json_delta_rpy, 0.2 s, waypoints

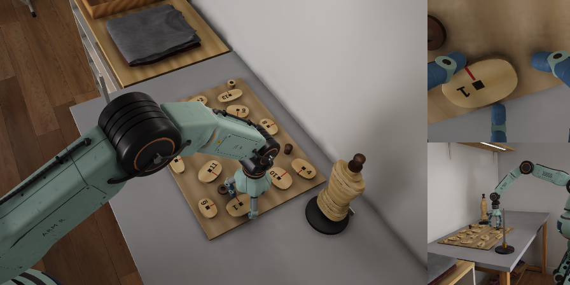R 597 -96 30, 0 -1 -100, 39 -92 1, 74, tips 0 -45 146, 39 22 146, -39 22 146. Base. Camera 162 -385 961, 43 43 -80, 73 -68 2

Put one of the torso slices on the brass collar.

{"arm": {"position": {"x": -0.2, "y": -0.2, "z": -5.4}, "rotation": {"roll": 0.0, "pitch": -0.2, "yaw": 0.0}, "grip": 0.53, "thumb": {"thumb_x": 0.0, "thumb_y": -0.3, "thumb_z": 0.0}, "index": {"index_x": 0.3, "index_y": 0.2, "index_z": 0.0}, "middle": {"middle_x": -0.8, "middle_y": 0.0, "middle_z": -0.1}}, "base": {"forward": -0.2, "left": 0.0, "turn_left": 0.0}}
